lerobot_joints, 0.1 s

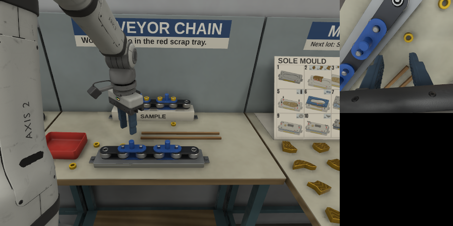R joints 8 11 120 0 49 37, 472 -60 90, 0 -1 -100, 70 71 -1, 38. Torso joints 422. Camera -73 -183 457, 87 -1 -50, 0 -100 2
{"j1.pos": 8.1, "j2.pos": 10.9, "j3.pos": 120.1, "j4.pos": -0.5, "j5.pos": 49.0, "j6.pos": 36.6, "grip.pos": 35, "t1.pos": 421.7}

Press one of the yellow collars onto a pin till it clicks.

{"j1.pos": 5.3, "j2.pos": 14.9, "j3.pos": 121.3, "j4.pos": 0.1, "j5.pos": 43.9, "j6.pos": 27.0, "grip.pos": 35, "t1.pos": 421.8}
